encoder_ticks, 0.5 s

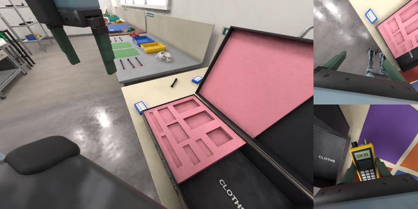R joints 44 131 -8 140 123 -66 41, 308 -368 145, -1 -2 -100, -12 -99 2, 55. L joints 23 134 42 113 140 -93 45, 365 275 320, 0 0 -100, 0 -100 0, 110. Torso joints 338. Base. Head 25 44. Camera 210 34 422, 65 30 -70, 42 -91 0
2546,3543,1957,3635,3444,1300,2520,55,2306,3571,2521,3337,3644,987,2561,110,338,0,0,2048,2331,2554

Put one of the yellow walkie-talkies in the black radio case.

2265,3583,2312,3622,3472,1336,2903,45,2307,3570,2520,3337,3644,987,2561,110,339,0,0,2048,2331,2554
